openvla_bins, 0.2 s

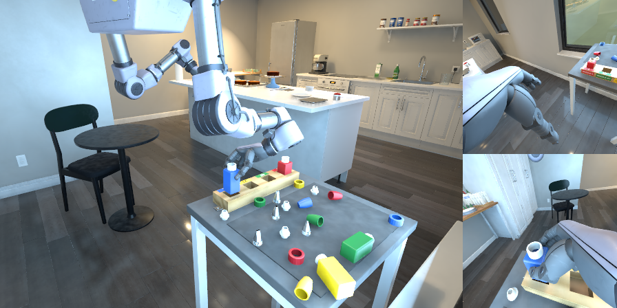R 3 64 884, -55 82 -15, -63 -29 72, 36, tips 15 20 124, 23 72 125, 5 72 125, -12 43 56, -28 40 51. L -118 -288 1282, 9 99 6, -98 10 -16, 96, tips 15 12 123, 26 -105 124, 5 -106 125, -16 -106 122, -40 -102 103. Base. Camera 1347, 1 -93 -37

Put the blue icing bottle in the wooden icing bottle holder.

127 131 130 129 127 127 56 128 128 128 128 128 128 128 128 128 128 128 128 128 128 128 128 128 128 128 128 128 255 128 128 128 128 128 128 128 128 128 128 128 128 128 128 128 128 128 128
